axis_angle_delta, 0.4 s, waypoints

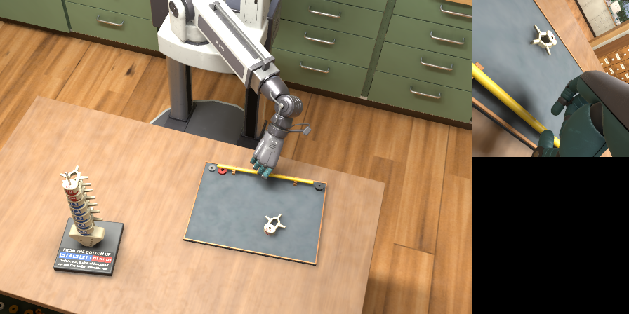R 463 360 43, 1 -26 -96, 100 3 1, 8, tips 17 28 104, 18 67 105, 6 36 87, -9 31 79, -19 32 71. Base. Camera 1570 564 1615, -58 -15 -80, -29 96 3

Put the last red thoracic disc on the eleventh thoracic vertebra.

position: -0.3 0.4 -2.4; gripper: 0.8; thumb: 0.0 0.0 0.0; index: 0.0 0.0 0.0; middle: 0.0 0.0 0.0; ring: 0.0 0.0 0.0; little: 0.1 0.0 0.0
base: 0.0 0.0 0.0
